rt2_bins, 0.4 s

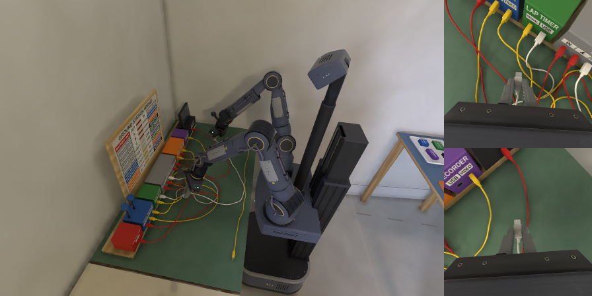R 475 -301 72, 34 -24 -91, -58 -81 0, 15. L 519 167 72, 37 21 -91, 49 -87 0, 15. Base. Camera 252 860 988, 11 -76 -65, -98 -18 4

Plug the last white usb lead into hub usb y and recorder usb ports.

0 170 140 131 128 128 186 255 155 71 132 128 129 77 255 128 128 128
